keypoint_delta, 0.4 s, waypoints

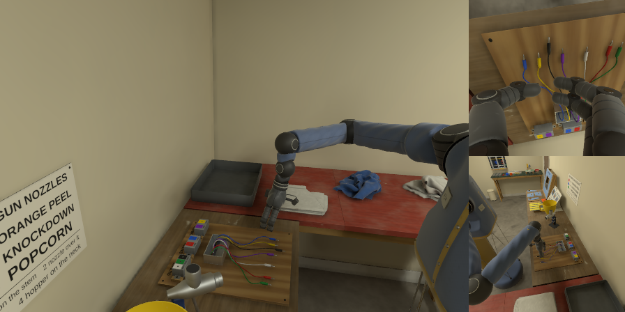R 148 741 1125, -20 98 -5, -37 -13 -92, 20, tips 0 -22 159, 15 20 160, -15 20 160. Base. Camera 842, 0 36 93, 100 -1 0

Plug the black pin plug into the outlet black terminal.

R504536463549500518545510509t500500500i500500500m500500500 B500500500
